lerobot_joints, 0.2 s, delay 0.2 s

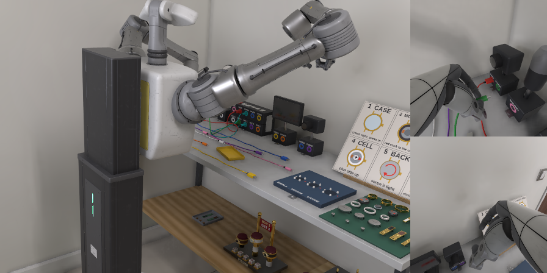R joints 120 73 -90 105 -102 72 -62, 645 -176 396, 41 41 -81, 71 -70 0, 22, tips 15 24 122, 17 77 124, 7 47 80, -11 44 71. L joints 99 82 -121 87 -118 55 -44, 667 576 96, 46 -4 -89, -7 -100 1, 0, tips 18 -41 122, 19 -61 123, 7 -49 68, -11 -46 60. Torso joints 635. Base. Camera -720 -1198 655, 60 73 -32, 78 -62 6
{"right_j1.pos": 119.7, "right_j2.pos": 73.0, "right_j3.pos": -90.2, "right_j4.pos": 105.5, "right_j5.pos": -101.6, "right_j6.pos": 72.4, "right_j7.pos": -62.2, "right_grip.pos": 21, "right_thumb_x.pos": 15.3, "right_thumb_y.pos": 24.1, "right_thumb_z.pos": 122.1, "right_index_x.pos": 17.1, "right_index_y.pos": 77.4, "right_index_z.pos": 123.6, "right_middle_x.pos": 6.9, "right_middle_y.pos": 46.9, "right_middle_z.pos": 80.0, "right_ring_x.pos": -10.8, "right_ring_y.pos": 43.6, "right_ring_z.pos": 70.8, "left_j1.pos": 99.2, "left_j2.pos": 81.9, "left_j3.pos": -121.1, "left_j4.pos": 87.0, "left_j5.pos": -118.1, "left_j6.pos": 54.7, "left_j7.pos": -43.5, "left_grip.pos": 0, "left_thumb_x.pos": 18.1, "left_thumb_y.pos": -41.2, "left_thumb_z.pos": 122.2, "left_index_x.pos": 19.3, "left_index_y.pos": -60.9, "left_index_z.pos": 123.0, "left_middle_x.pos": 7.0, "left_middle_y.pos": -48.9, "left_middle_z.pos": 68.1, "left_ring_x.pos": -10.9, "left_ring_y.pos": -46.3, "left_ring_z.pos": 60.4, "t1.pos": 635.1, "forward.pos": 0.0, "left.pos": 0.0, "turn_left.pos": 0.0}

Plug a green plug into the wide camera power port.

{"right_j1.pos": 119.7, "right_j2.pos": 73.0, "right_j3.pos": -90.2, "right_j4.pos": 105.5, "right_j5.pos": -101.6, "right_j6.pos": 72.4, "right_j7.pos": -62.3, "right_grip.pos": 21, "right_thumb_x.pos": 15.4, "right_thumb_y.pos": 23.4, "right_thumb_z.pos": 122.1, "right_index_x.pos": 17.1, "right_index_y.pos": 77.4, "right_index_z.pos": 123.6, "right_middle_x.pos": 6.2, "right_middle_y.pos": 47.4, "right_middle_z.pos": 79.3, "right_ring_x.pos": -10.8, "right_ring_y.pos": 43.6, "right_ring_z.pos": 70.9, "left_j1.pos": 91.5, "left_j2.pos": 77.4, "left_j3.pos": -121.0, "left_j4.pos": 75.8, "left_j5.pos": -116.4, "left_j6.pos": 50.2, "left_j7.pos": -42.9, "left_grip.pos": 0, "left_thumb_x.pos": 22.0, "left_thumb_y.pos": -74.2, "left_thumb_z.pos": 101.9, "left_index_x.pos": 26.4, "left_index_y.pos": -29.3, "left_index_z.pos": 98.8, "left_middle_x.pos": 7.0, "left_middle_y.pos": -49.0, "left_middle_z.pos": 68.0, "left_ring_x.pos": -10.9, "left_ring_y.pos": -46.5, "left_ring_z.pos": 61.1, "t1.pos": 635.2, "forward.pos": 0.2, "left.pos": 0.0, "turn_left.pos": 0.0}
